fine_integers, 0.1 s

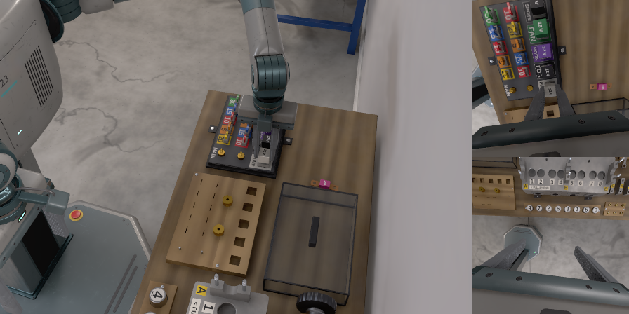R 379 -366 317, 0 0 -100, 0 -100 0, 128. L 591 192 39, 0 0 -100, 99 11 0, 27. Camera 798 -664 1085, -20 60 -77, 95 32 0
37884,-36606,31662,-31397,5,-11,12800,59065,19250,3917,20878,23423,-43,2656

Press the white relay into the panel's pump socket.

38134,-36560,31620,-31401,20,47,12800,59072,19358,1662,20882,23438,-103,0
